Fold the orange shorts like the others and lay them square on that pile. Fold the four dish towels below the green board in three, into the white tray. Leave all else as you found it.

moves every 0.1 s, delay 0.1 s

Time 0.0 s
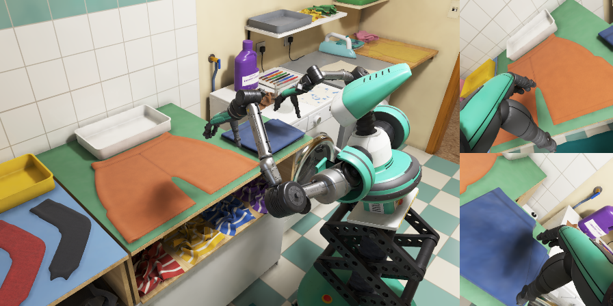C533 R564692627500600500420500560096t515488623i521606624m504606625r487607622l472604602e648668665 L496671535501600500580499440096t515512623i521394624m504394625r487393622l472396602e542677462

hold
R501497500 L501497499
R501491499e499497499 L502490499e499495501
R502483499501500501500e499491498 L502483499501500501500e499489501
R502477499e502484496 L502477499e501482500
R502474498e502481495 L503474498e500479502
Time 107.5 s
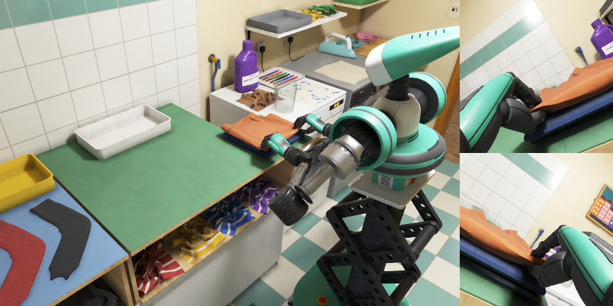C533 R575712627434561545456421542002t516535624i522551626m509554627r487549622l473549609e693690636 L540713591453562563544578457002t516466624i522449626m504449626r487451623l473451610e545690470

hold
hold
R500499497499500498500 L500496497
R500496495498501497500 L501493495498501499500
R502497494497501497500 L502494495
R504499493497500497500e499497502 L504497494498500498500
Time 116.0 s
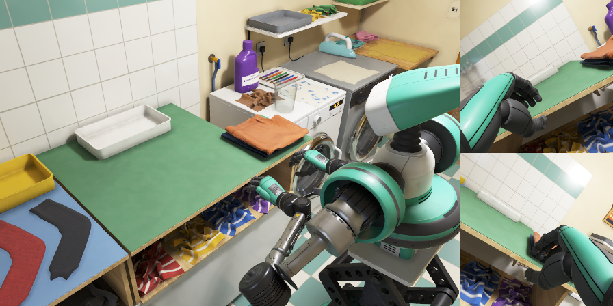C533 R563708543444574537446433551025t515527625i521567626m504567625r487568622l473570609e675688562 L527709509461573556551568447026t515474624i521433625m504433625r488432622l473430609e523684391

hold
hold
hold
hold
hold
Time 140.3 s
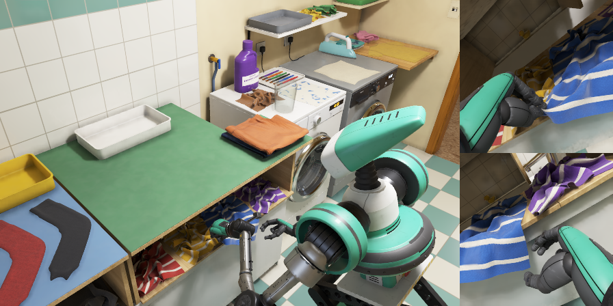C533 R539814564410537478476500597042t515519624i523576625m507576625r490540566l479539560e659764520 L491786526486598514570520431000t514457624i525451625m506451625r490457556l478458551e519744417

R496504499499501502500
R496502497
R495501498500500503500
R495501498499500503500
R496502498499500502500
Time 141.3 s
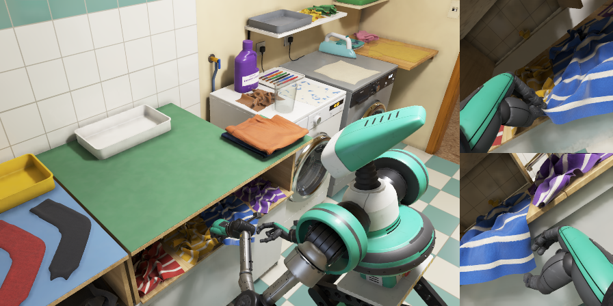C533 R534817561408531478477500597042t515518624i523575625m506576625r490540566l479539560e654764525 L491786526486598514570520431000t514457624i525451625m506451625r490457556l478458551e519744417

R495500497
R496501497
R496501497
R496501497
R496500497
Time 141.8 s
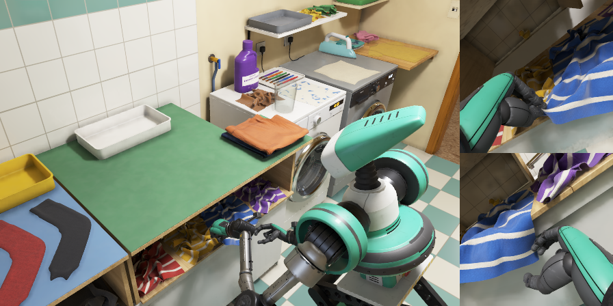C533 R531817560408531478477500597042t515518624i523575625m506576625r490540566l479539560e652764524 L491786526486598514570520431000t514457624i525451625m506451625r490457556l478458551e519744417

R497500498
hold
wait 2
Rt500502500i500497500m500498500
Rt500504500i500495500m500496500
Rt500504500i500495500
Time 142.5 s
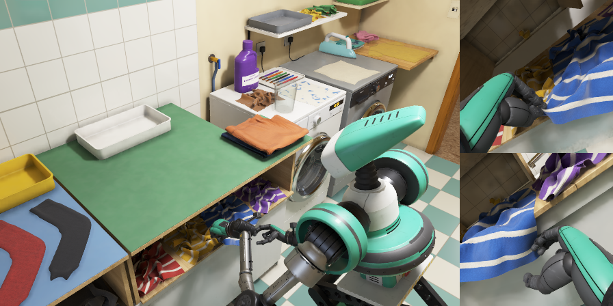C533 R530817559408531478477500597040t515519624i523574625m506575625r490540566l479539560e651764523 L491786526486598514570520431000t514457624i525451625m506451625r490457556l478458551e519744417

Rt500504500i500495500m500496500
Rt500503500i500495500m500496500
Rt500503500i500495500m500496500
Rt500503500i500495500m500496500
Rt500503500i500495500m500496500
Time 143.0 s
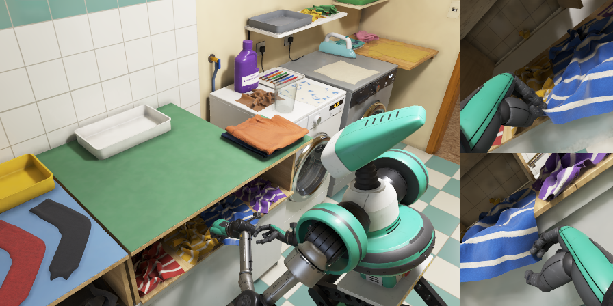C533 R530817559408531478477500597028t515524624i523566625m506568625r490540566l479539560e651764523 L491786526486598514570520431000t514457624i525451625m506451625r490457556l478458551e519744417

Rt500504500i500495500m500496500
Ri500495500m500496500
Rt500504500i500495500m500496500
Rt499504500i500494500m500496500
Rt499504500i500494500m500496500
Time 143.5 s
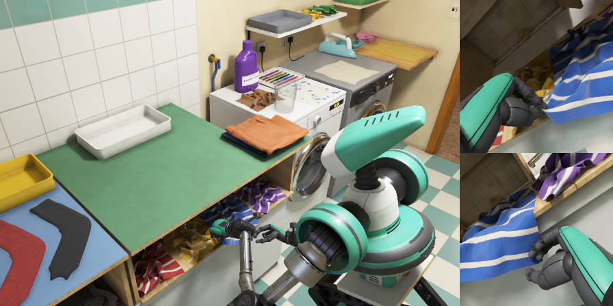C533 R531817559408531478477500597016t516529624i523559626m506562625r490540566l479539560e651764523 L491786526486598514570520431000t514457624i525451625m506451625r490457556l478458551e519744417

Rt500504500i500494499m500496500
Rt500504500i500494499m500496500
Rt500504500i500496500m500496500
Rt500504500m500496500
Rt500504500m500496500
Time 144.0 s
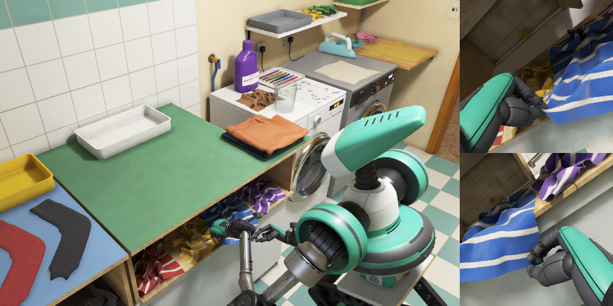C533 R531817559408531478477500597003t515535624i524551626m506556625r490540566l479539560e651764523 L491786526486598514570520431000t514457624i525451625m506451625r490457556l478458551e519744417

Rt500504500m500495500
Rt500504500m500496500
Rt500505500
Rt500501500
Rt501512495i499494497m499494497r500501498l500500499
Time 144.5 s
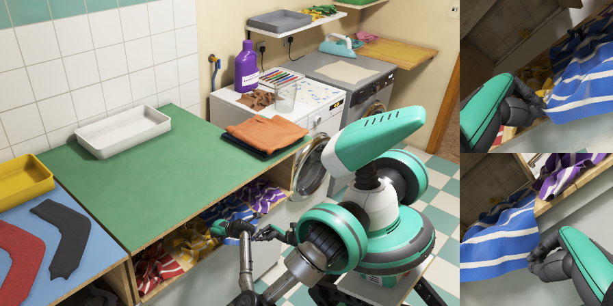C533 R530817559408531478477500597000t515540625i524550626m506551625r490540566l479539560e651764523 L491786526486598514570520431000t514457624i525451625m506451625r490457556l478458551e519744417

Rt503525488i497488494m499488493r500500497l500500498
Rt504531484i495485492m498485491r500500497l500500497
Rt503521491i496490496m498490495r500500497l501500497
Rt501512495i497495498m497495498r500500497
Rt500501499i498500500m499500500r500500497l501501498
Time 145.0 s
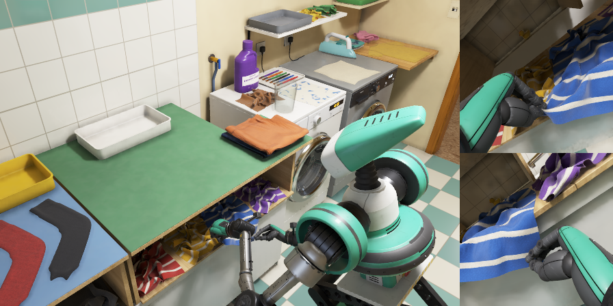C533 R530817559408531478477500597000t515546622i525549625m504546623r490540563l479539556e651764523 L491786526486598514570520431000t514457624i525451625m506451625r490457556l478458551e519744417

Rt500497501i500499500m502503502r500500497l500500498
Rt500497500m501503501l500500498
R503500501t499492501i500505501m501508502r499500500l501500500
R506500503500500501500t499481501i501517501m501518502r500500502l500500502
R507500505499500503500t499475501i501524500m500522502r500501505l500500505
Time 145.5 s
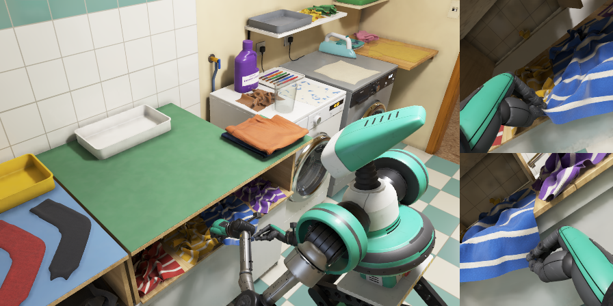C533 R531817560408531478477500597000t515540623i525552626m505552625r490540560l479539554e652764524 L491786526486598514570520431000t514457624i525451625m506451625r490457556l478458551e519744417

R508500506499500503500t500480500i501521499m500521500
R509501507499500503500t500489500i499513498r500501503l500500503
R509501507499500503500r500500502l500500502
R508501507499500503500i499501500
R507501508499500503500i499500500m501500500
